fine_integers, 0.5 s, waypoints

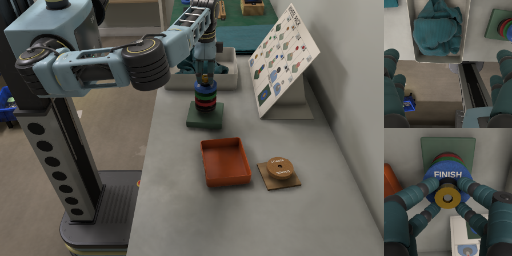R 473 -15 175, 0 0 -100, 10 99 0, 20, tips 19 -18 131, 19 19 131, -19 18 131, -19 -18 131. L 479 233 397, 0 0 -100, 0 -100 0, 112, tips 19 66 131, 19 -66 131, -19 -66 131, -19 66 131. Base. Camera 456 -877 716, -3 75 -66, 100 1 -3
47316,-1541,17498,1626,31333,-16,2049,1867,-1806,13135,1857,1864,13122,-1857,1799,13107,-1857,-1803,13126,47876,23274,39688,-31414,-10,23,11170,1859,6610,13104,1857,-6606,13105,-1857,-6606,13105,-1857,6612,13102,0,0,0

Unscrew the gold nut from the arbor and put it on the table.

47331,-1539,17465,1598,31342,-8,977,1867,-1206,13135,1857,1364,13122,-1857,1299,13107,-1857,-1303,13126,47878,23286,39684,-31420,-15,48,11170,1859,6610,13104,1857,-6606,13105,-1857,-6606,13105,-1857,6614,13102,23,35,3
